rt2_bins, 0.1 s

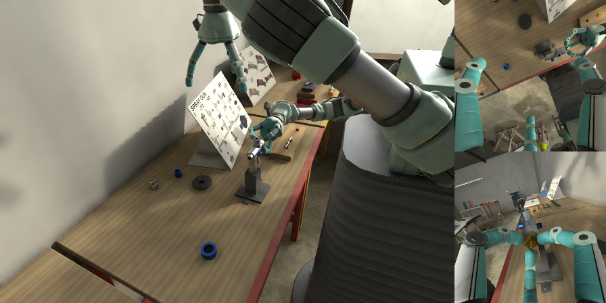R 456 -20 165, 6 100 1, 71 -4 -70, 25, tips 0 -21 133, 18 10 132, -18 10 133. L 517 125 432, 0 0 -100, 0 -100 0, 142, tips 0 82 147, 71 -41 147, -71 -41 147. Base. Camera 243 695 644, 36 -74 -57, -92 -40 -6

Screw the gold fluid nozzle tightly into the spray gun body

0 128 128 128 128 128 128 209 128 128 128 128 128 128 128 128 128 128 128 128 128 128 128 0 128 128 128 128 128 128 128 128 128 128 128 128
